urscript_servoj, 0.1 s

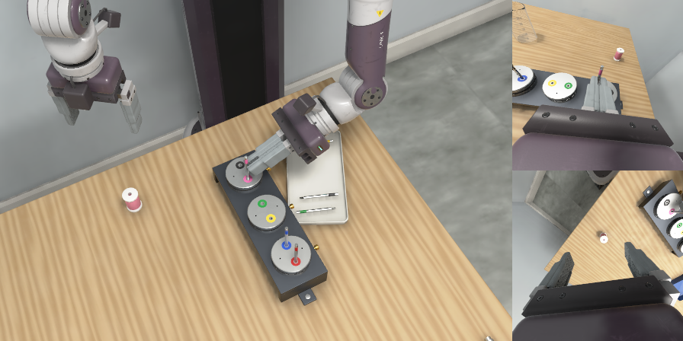R joints 24 9 39 104 1 28 2, 359 -321 213, 0 0 -100, 44 90 0, 94. L joints -15 44 70 50 -72 -59 -163, 438 -101 95, 17 -89 -42, -98 -18 0, 4. Torso joints 798. Camera 1004 -222 983, -53 11 -84, 27 96 -4
servoj([0.4180, 0.1591, 0.6746, 1.8128, 0.0097, 0.4927, 0.0328]) # right
rq_move(0) # right
servoj([-0.2598, 0.7726, 1.2151, 0.8690, -1.2644, -1.0370, -2.8430]) # left
rq_move(245) # left
set_torso([0.798])

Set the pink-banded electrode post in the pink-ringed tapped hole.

servoj([0.4185, 0.1567, 0.6747, 1.8151, 0.0097, 0.4926, 0.0322]) # right
servoj([-0.2344, 0.8333, 1.1230, 0.8375, -1.4510, -1.0594, -2.7579]) # left
rq_move(255) # left
